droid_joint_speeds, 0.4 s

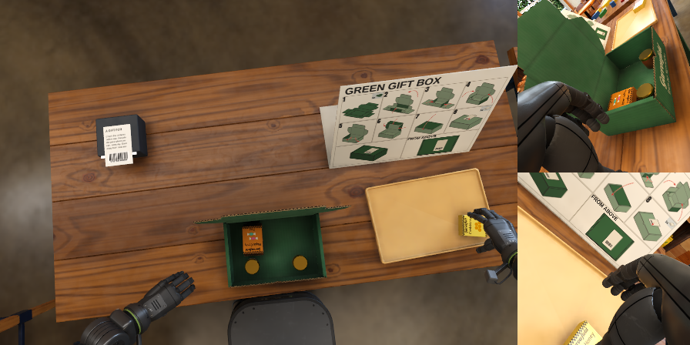R joints 41 92 -62 98 83 -32 10, 460 -505 905, 0 1 -100, 100 0 0, 79, tips 12 -7 104, 18 85 105, 3 85 105, -10 86 102, -24 85 87. L joints 50 90 -69 127 108 -33 -41, 388 250 943, 9 -15 -98, -49 85 -18, 52, tips 12 -7 105, 18 -72 105, 4 -72 105, -11 -72 102, -23 -74 92. Torso joints 730. Base. Camera 518 44 1851, 16 -1 -99, -10 -100 0

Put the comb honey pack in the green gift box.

[-0.02, -0.03, 0.02, -0.22, 0.08, -0.01, -0.02, 0.02, 0.000, 0.000, 0.000, 0.000, 0.000, 0.000, 0.000, 0.000, 0.000, 0.000, 0.000, 0.000, 0.000, 0.000, 0.000, 0.00, 0.00, 0.00, 0.00, 0.00, 0.00, 0.00, 0.35, 0.000, 0.000, 0.000, 0.000, 0.000, 0.000, 0.000, 0.000, 0.000, 0.000, 0.000, 0.000, 0.000, 0.000, 0.000, 0.000, 0.000, 0.000, 0.000]
